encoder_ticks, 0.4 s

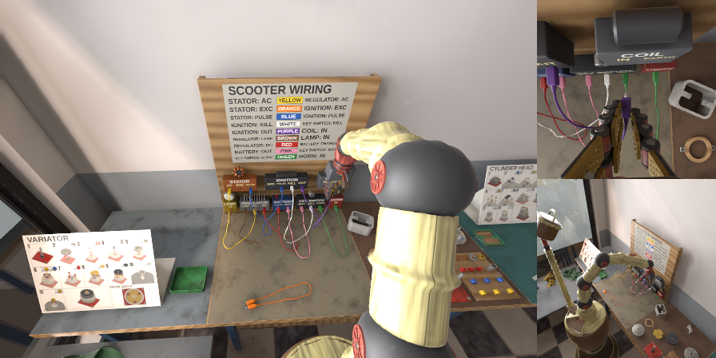R joints 25 9 22 88 3 50 -14, 598 -258 244, 18 -5 -98, -23 -97 1, 11. Torso joints 213. Base. Camera 58 166 864, 73 -20 -65, -27 -96 0
2337,2154,2296,3049,2078,2619,1891,11,213,0,0,2048

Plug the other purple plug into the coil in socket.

2332,2192,2293,3014,2077,2619,1894,0,213,0,0,2048
